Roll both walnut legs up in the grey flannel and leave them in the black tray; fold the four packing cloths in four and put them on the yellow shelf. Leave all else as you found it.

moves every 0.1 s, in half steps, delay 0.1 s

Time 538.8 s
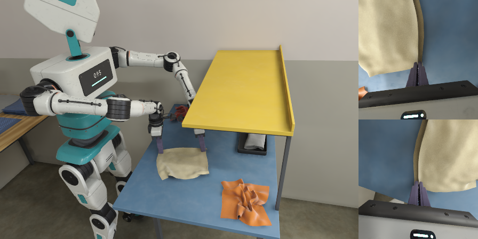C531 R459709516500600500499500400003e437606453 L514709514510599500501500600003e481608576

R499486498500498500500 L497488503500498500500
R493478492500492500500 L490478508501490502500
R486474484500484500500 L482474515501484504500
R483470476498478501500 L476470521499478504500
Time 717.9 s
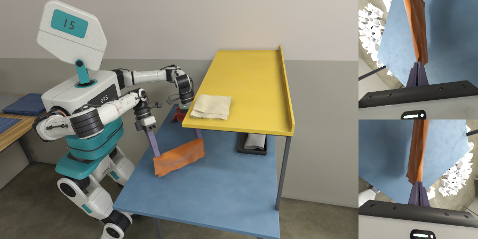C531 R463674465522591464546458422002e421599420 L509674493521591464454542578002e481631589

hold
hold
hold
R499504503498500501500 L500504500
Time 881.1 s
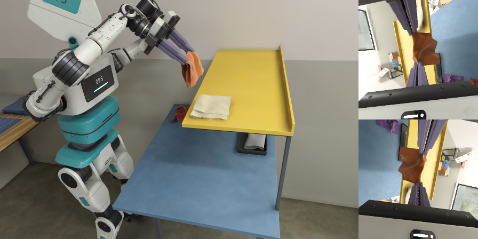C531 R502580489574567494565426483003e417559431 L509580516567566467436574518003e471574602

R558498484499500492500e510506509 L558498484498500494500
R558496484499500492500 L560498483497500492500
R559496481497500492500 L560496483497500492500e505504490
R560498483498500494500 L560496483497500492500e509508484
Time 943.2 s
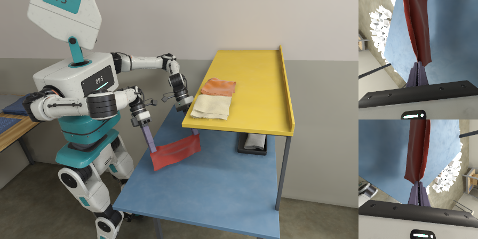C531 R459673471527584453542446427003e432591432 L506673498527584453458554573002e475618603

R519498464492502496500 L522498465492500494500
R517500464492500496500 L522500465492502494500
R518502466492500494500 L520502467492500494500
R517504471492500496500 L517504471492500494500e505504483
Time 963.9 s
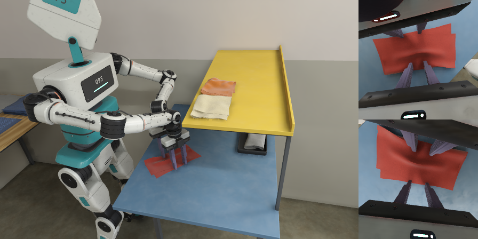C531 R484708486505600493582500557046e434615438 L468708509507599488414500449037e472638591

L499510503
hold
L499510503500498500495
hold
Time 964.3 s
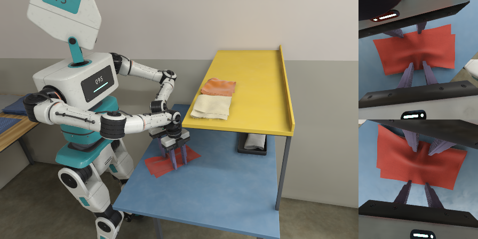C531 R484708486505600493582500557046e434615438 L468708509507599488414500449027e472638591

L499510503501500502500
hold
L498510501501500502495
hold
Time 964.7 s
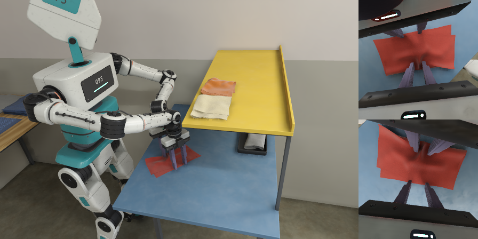C531 R484708486505600493582500557046e434615438 L468708509507599488414500449027e472638591

L498510501
hold
L498510501500500500494
hold
L496512501
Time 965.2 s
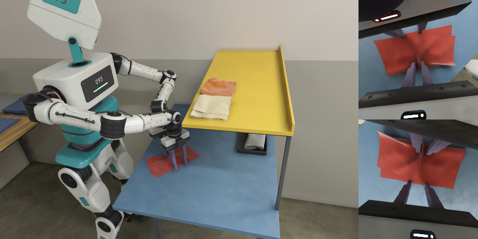C531 R484708486505600493582500557046e434615438 L468708509508599488414501449018e472638591

hold
L496510501501500502494
hold
hold
hold
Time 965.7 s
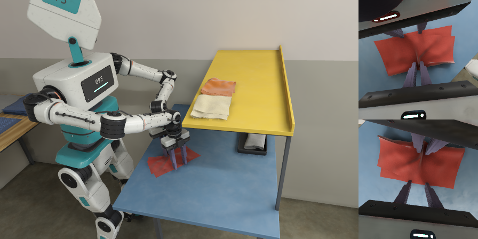C531 R484708486505600493582500557046e434615438 L468708509508599489414501449013e472638591

L498510501499500503494
L498510501499500503494
hold
hold
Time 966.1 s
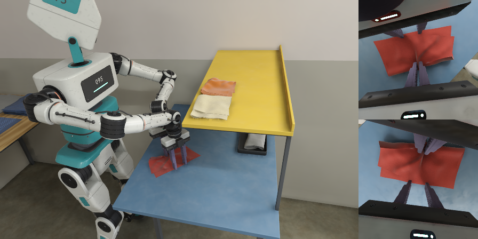C531 R484708486505600493582500557046e434615438 L468708509507599488414500449007e472638591

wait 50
R502506499 L498508501
R501508497
R501510497 L497506503
R501512497 L497504503500498500500
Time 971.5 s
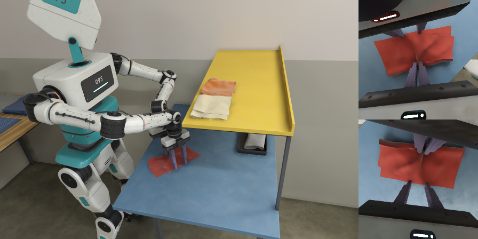C531 R484708486505600493582500557046e434615438 L468708509507599488414500449007e472638591

L496502506
R501512497497500499500 L494500506
L494500508
L493500511
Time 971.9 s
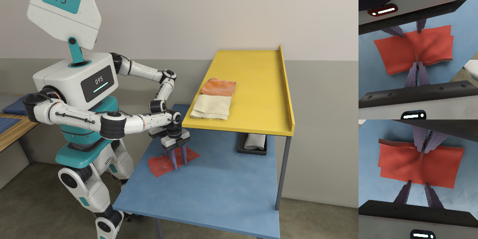C531 R484708486505600493582500557046e434615439 L467708509508599488414500449007e472638592

L493502511
L493502511
L493502511
R502512493 L493502511
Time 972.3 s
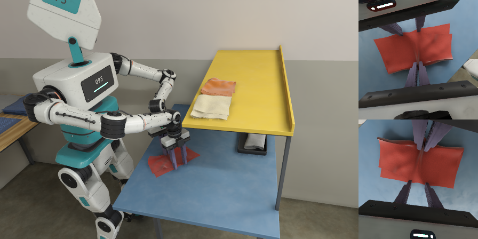C531 R484708487505600493582500557046e434615439 L467708510508599487414500449007e472638593

hold
hold
hold
hold
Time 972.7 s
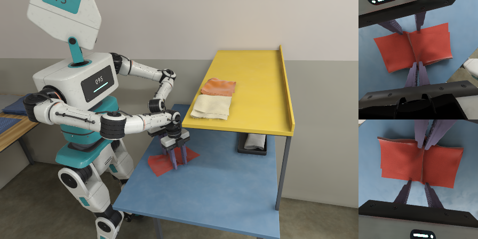C531 R484709487506600494582499557046e434615438 L466708511508599487414500449007e471638594

hold
R501510491 L499500503
R502510489499502503500 L500498500
R502508489502502506500 L500498500501502502500
R501506491503502508500 L500498500
R499502496508500510500 L500500500501500502500
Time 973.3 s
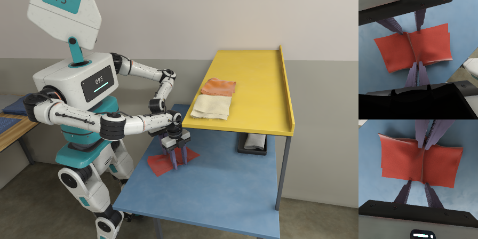C531 R484709486503600496582500557046e434616438 L467707511508599487414500449007e472637594

R496498499513498512500
R494496502512498511500
R495494504509500507500
R499496504505500502500
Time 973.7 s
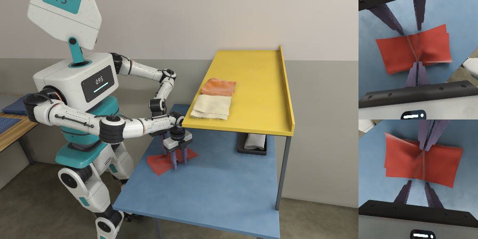C531 R483708486495600504581501558046e433618436 L466707511507599488414500449005e472637594

hold
R500500500
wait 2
R499498503501500502504 L500500500
R499494503503500501500
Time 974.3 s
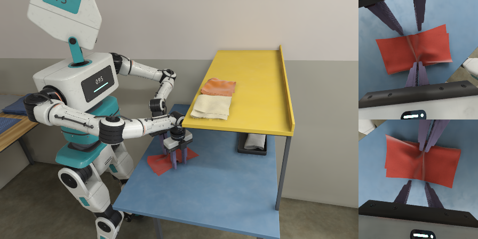C531 R483708487495600506581501558046e433618436 L466707511507599488414500449005e472637594

R498490505503502501500
R496488508503502501500
R493492511503502501500
R493498511
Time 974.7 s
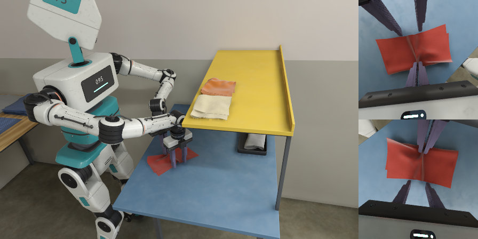C531 R483706488494600508582501557050e433617435 L466707511507599488414500449005e472637594

R493500515502500499500
R490500518
R489500517
R490502514
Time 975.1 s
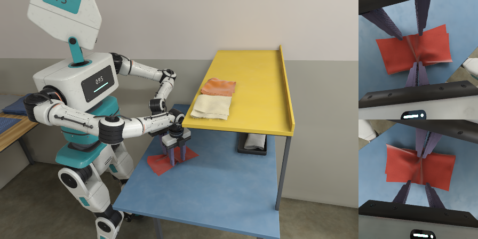C531 R481705491494599509582500557050e433617435 L466707511507599488414500449005e472637594

R495504510
R498504505
R500506500
R500506500
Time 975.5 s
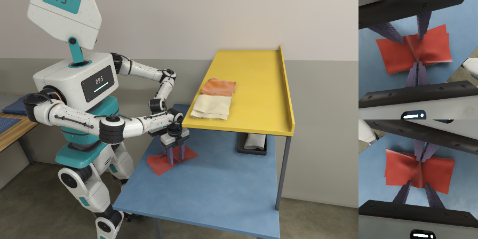C531 R480706493494599509582500557050e433618436 L466707511507599488414500449005e472637594

R500504500
hold
hold
hold
R502508499
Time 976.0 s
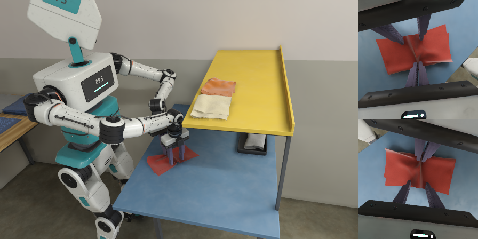C531 R480707493494599509582500557050e433618436 L466707511507599488414500449005e472637594

R502516499
R500518500
R500514500
R499514498
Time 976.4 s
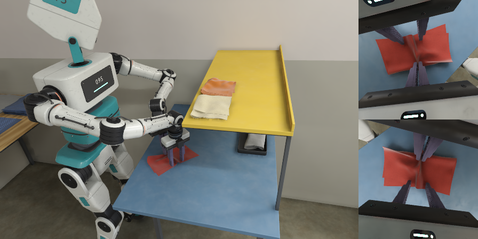C531 R480708493494599509582500557050e433619437 L466707511507599488414500449005e472637594

R499512498
R499510498
hold
R500508500
R500508500499500503495
hold
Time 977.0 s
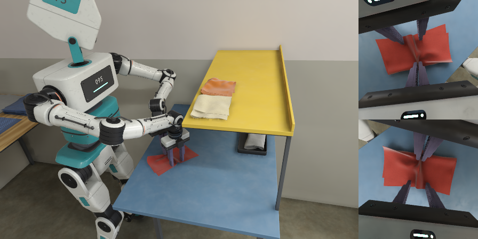C531 R480708493495599509582499557050e433620437 L466707511507599488414500449005e472637594

R497506499
R497508499
hold
hold
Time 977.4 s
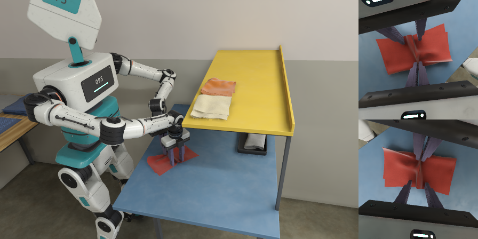C531 R480708493494599509582500557045e433620437 L466707511507599488414500449005e472637594

R497508499501500502495
hold
R497510497499500503495
hold
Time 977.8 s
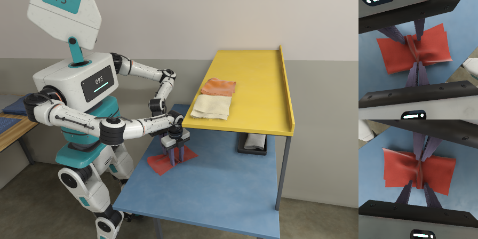C531 R480708493495599509582499557035e433620437 L466707511507599488414500449005e472637594

R497508497499500503496
hold
R497510497499502503497
hold
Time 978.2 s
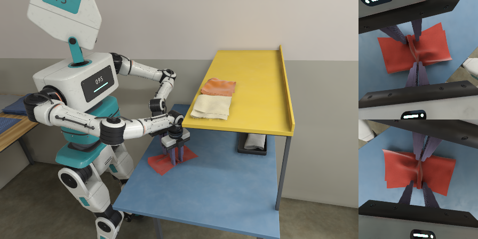C531 R480708493494599509582499557029e433620437 L466707511507599488414500449005e472637594

R497510497498500501497
R497508497
R495508498501500502495
hold
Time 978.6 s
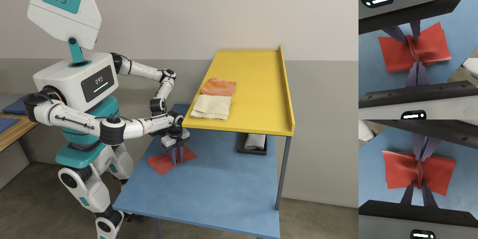C531 R480708493495599509582499557026e433620437 L466707511507599488414500449005e472637594

R497510497499500503495
hold
R497510497499500503495
hold
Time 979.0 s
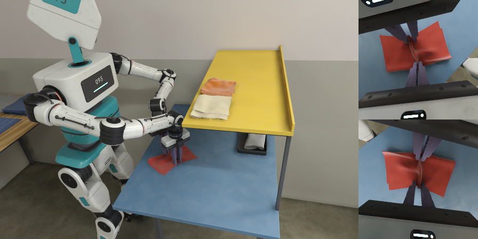C531 R480708493495599509582499557013e433620437 L466707511507599488414500449005e472637594

R497510497499500503494
R497508497499500503494
hold
hold
hold
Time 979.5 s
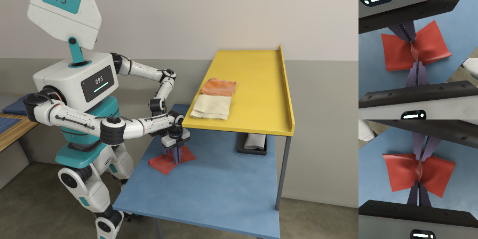C531 R480708493494599509582500557006e433620437 L466707511507599488414500449005e472637594

R497510499
hold
R497508497500500500490
hold
R497510499
hold
R497508499
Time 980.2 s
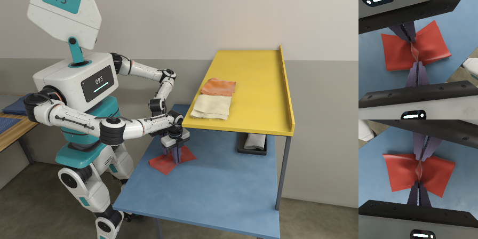C531 R480708493495599509582499557004e433620437 L466707511507599488414500449005e472637594

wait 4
L500500500
R497506499 L500498500
R497504499 L500496500
R497500499 L502494499
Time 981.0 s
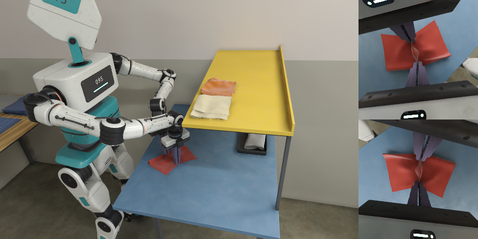C531 R480708493494599509582499557004e433620437 L466707511507599488414500449005e472637594

R497496499 L502492499
R500490500 L500488500500500500495
R500484500501500502500 L500484500500496500500
R500480500 L500482500498494501500
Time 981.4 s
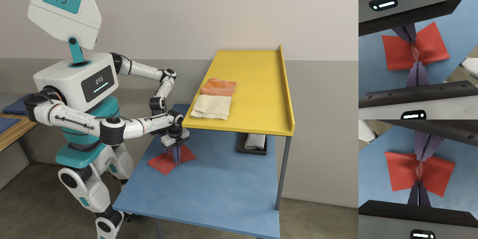C531 R480707493494599509582500557004e433619436 L466705511507599488414500449003e472637594

R499478498501498502500 L500480500497492499500
R498474501501496502500 L501480502499490498500
R498472501 L500478500500490500500
R498470501501498502500 L500474500500492500500
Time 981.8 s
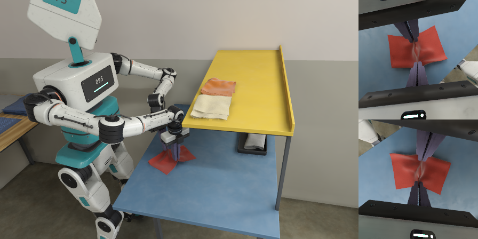C531 R480702493493599509581500559004e433617436 L467700511508599487418500443002e472635594

R498470501503500501500 L500472500
R498470501504504499500 L503472501501502497500
R499468498502506499500 L503470501501506497500
R497466499503506501500 L501466502501508497500
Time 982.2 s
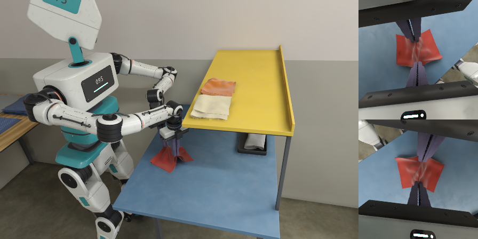C531 R479695493493599511582499557004e432614433 L467694511510599487418501442002e473633594

R498466501504506501500e498478488 L501466504499506498500
R498466501504508499500 L501464504499506498500
R497464499502508499500 L503464503501506497500
R496464499503508501500 L503464503501508497500
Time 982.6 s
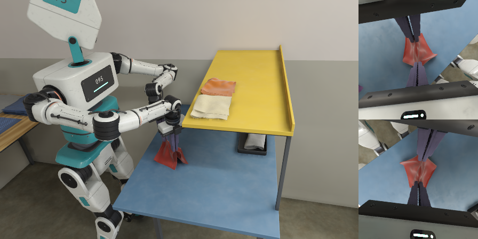C531 R479687493494599514585498553004e432610430 L467686512511599487415502447002e475630594

R497464499504510499500 L503464503501510496500
R498464501504514494500 L504464505502514493500
R498462501504516492500 L506464504504516492500
R497462499506518492500 L508464504504518492500
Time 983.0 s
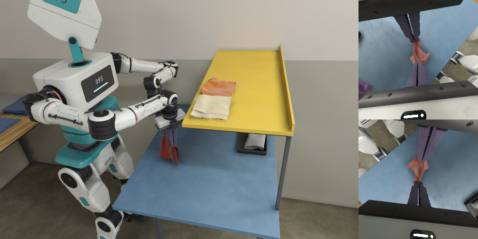C531 R478679493498599517589494545004e430606426 L468678513513598487411506454002e476626594

R496464499506518494500 L510462505503520490500
R494464500506518494500 L510462505503520490500
R496464499504518492500e486474479 L508466506503516490500
R496468499504516492500 L508470506502514493500e505474507
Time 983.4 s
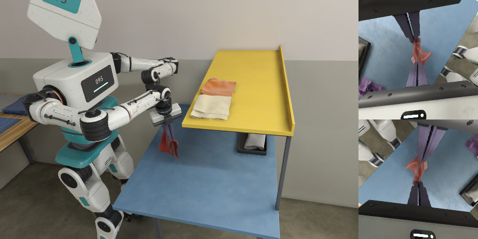C531 R477671493507598520594487532004e427603421 L470670514518597486406513468002e478621594

R496476499503510497500 L508476504502512495500
R498484501501508497500 L505484502501508497500
R500494500 L503492501501504497500
hold
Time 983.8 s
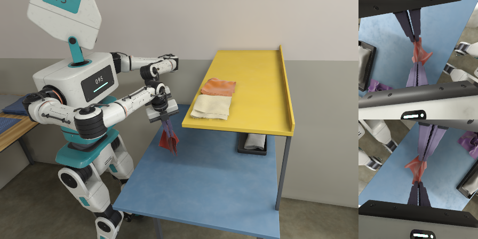C531 R477666493512597521595483525004e425598418 L471665515520597486405517475002e478617594

L499500498
hold
hold
hold
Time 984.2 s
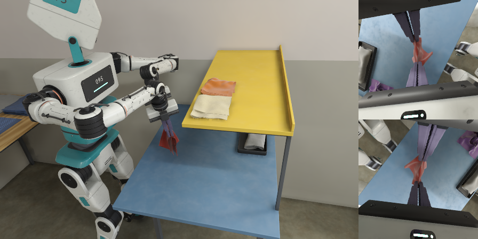C531 R477666493511597521595483525004e425598418 L471665515521597486405517475002e479616594

B500500507
B500500520
R501500502 L501500502 B500500537
L501500504 B500500551
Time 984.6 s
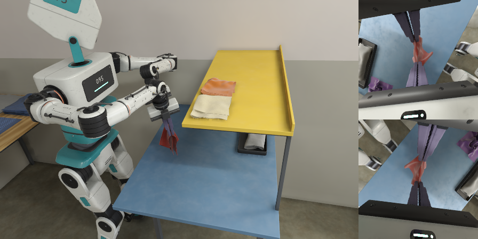C531 R478666497511597521594483529004e428598419 L471665518522597487406517471002e477616597

L501500504498500501500 B500500561
R499500503 B500500567
B500500568
B500500565
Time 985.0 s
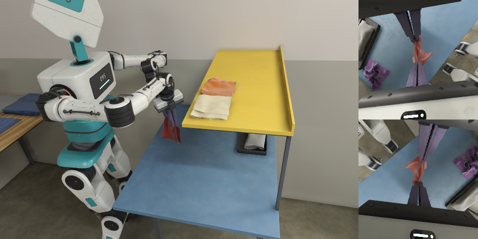C531 R480666518506597523587484546004e445598431 L470665538523597491413517454002e461616615

B500500557
B500500546
L499500498 B500500531
R501498497 B500500514
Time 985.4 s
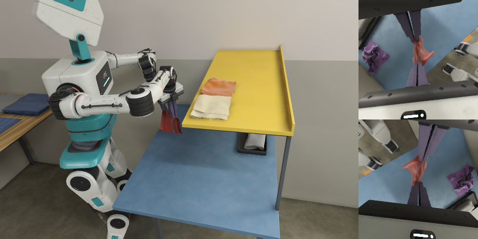C531 R480666534503597523580484558004e460598446 L467665552525597494421517442002e444616629

L501500497
R501500497 L501500497
hold
hold
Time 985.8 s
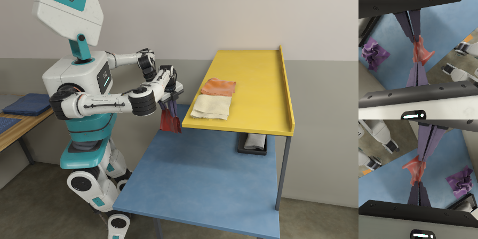C531 R480666536502597524578483560004e461598447 L466665554525597495422517440002e441616631

hold
R504494499501504497500 L508494499501504497500
R508486497501508497500 L517486500501508496500
R512476498501512496500 L528476501501512496500
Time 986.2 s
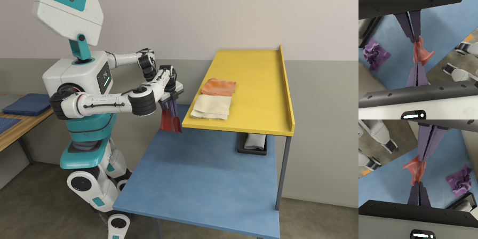C531 R480666536504597524579482558004e461598447 L467664554526597495421518442002e441616631

R514470497502516493500 L534470501502516493500
R516466497503518490500 L539468501503518490500
R517464494503520490500 L539466501503520490500
R518460496501520491500 L540462501501520491500
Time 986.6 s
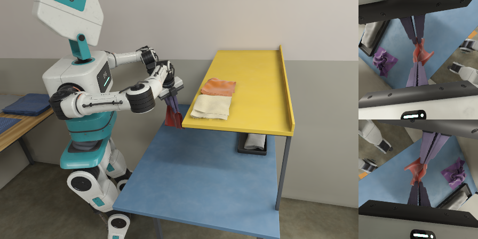C531 R483659536512596525585477548004e461594446 L475658555530595493415523452002e442613631

R516460497501520491500 L539462501501520491500
R516460497503520490500 L539462501502520489500
R517460494504520492500 L536460500502522489500
R518460496504520492500e494470500 L535460498503522490500
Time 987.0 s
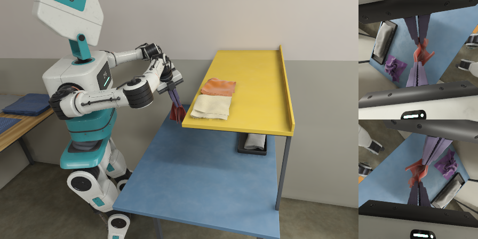C531 R487650535522595524589470534004e460589445 L483650555535593489411529466002e442610632

R516460497503522490500 L534460499501520491500
R513460495501522491500 L531460498501520491500
R515458495501520491500 L530458500503520490500
R516458497503520490500 L527460499503520490500
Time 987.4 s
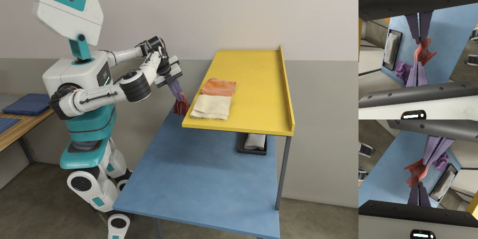C531 R490641534532592521591464519004e458583445 L490641554539591484409536481002e442606632

R513458495503520490500 L527458497503520490500
R513456495503520490500 L525458498501520491500
R513456495503520490500 L523458498500522489500
R513456495502522493500 L521456499502522489500
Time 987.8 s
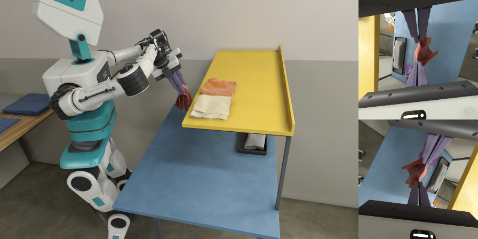C531 R493633533540590518591458506004e457578446 L495633554541589481409541494002e442603631

R511456496502522493500e490468514 L518456498503520490500
R511456496503520490500e488466513 L516456497501520491500
R513456495503518490500 L516456497501520491500
R511454496501514491500 L514454497501514491500
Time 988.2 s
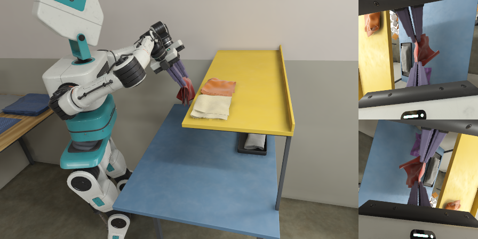C531 R496622532549586512587452489004e455571449 L500622554544586474413548511002e442600631

R509450497499508490500 L512452498501506491500
R509444497499504490500 L508446497499502490500
R508442497499502490500 L508442497499502490500
R506438498499500490500 L508438499499500490500e500468494
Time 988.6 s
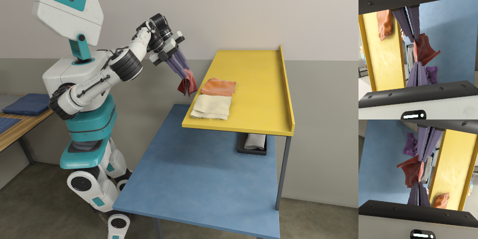C531 R498611531555583509583446485004e453566451 L502611553549582472417554515002e443596630

R506436500499500490500 L508436499499500490500e498464494
R508436499499500490500 L506436498499500490500
R508438499499500490500 L506438498499500490500
R508442499499500490500 L508442499499500490500
